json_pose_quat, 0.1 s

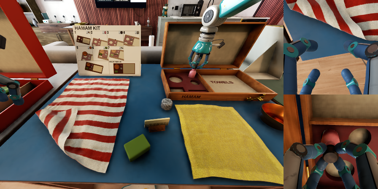R 570 -429 88, 0 -1 -100, -53 85 -1, 18, tips 0 -17 123, 17 0 123, 0 14 123, -14 0 123. L 360 251 171, 0 0 -100, 31 -95 0, 55, tips 0 34 123, 34 0 123, 0 -34 123, -34 0 123. Base. Head -14 42. Camera 158 -20 324, 72 -18 -67, -24 -97 0
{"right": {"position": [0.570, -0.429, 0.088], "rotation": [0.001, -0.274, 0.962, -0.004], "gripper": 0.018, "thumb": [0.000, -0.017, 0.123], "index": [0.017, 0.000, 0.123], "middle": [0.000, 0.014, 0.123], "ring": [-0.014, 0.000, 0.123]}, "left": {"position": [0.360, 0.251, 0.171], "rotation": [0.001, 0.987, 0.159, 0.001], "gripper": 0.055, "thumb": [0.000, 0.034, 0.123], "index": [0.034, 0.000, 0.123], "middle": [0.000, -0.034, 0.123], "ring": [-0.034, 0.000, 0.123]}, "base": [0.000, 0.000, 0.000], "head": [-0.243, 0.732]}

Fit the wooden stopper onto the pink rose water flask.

{"right": {"gripper": 0.003, "thumb": [0.000, -0.013, 0.121], "index": [0.009, 0.000, 0.119], "middle": [0.000, 0.010, 0.121], "ring": [-0.007, 0.000, 0.120]}, "left": {"position": [0.359, 0.251, 0.171], "gripper": 0.056, "thumb": [0.000, 0.035, 0.123]}}
